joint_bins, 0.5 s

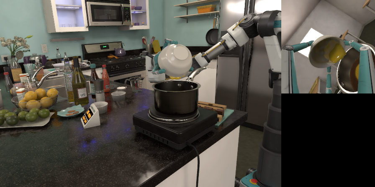R joints 42 36 -38 77 -36 53 -88, 676 -44 277, 27 95 13, 3 13 -99, 107, tips 0 -59 198, 50 31 199, -52 34 199. Torso joints 407. Base. Camera 1134 529 371, -45 -85 -28, -87 48 -5

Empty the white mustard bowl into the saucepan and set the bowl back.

154 150 102 137 103 119 165 134 128 128 128 128 128 128 127 127 128 128 128 128 128
